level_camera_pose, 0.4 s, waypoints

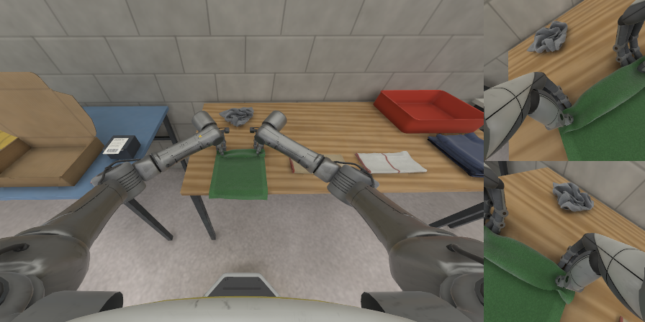R 82 602 607, -13 97 -19, -7 18 98, 15, tips 16 33 135, 25 65 135, 6 62 136, -11 61 132. L -101 601 597, 13 97 -21, -5 -21 -98, 13, tips 16 -34 135, 25 -63 136, 7 -63 136, -12 -59 132. Base. Head 0 49. Camera 622, 0 75 66, 100 0 0
R520650402487597481493518598015t500500500i500500500m500500500r500500500 L475650399513597479495479402013t500500500i500500500m500500500r500500500 B500500500 E500500

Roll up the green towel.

R520651401487597478493522597000t501504499i500492500m500491499r500491500 L475651399513596477494478403000t501493498i500510499m500509499r500506500
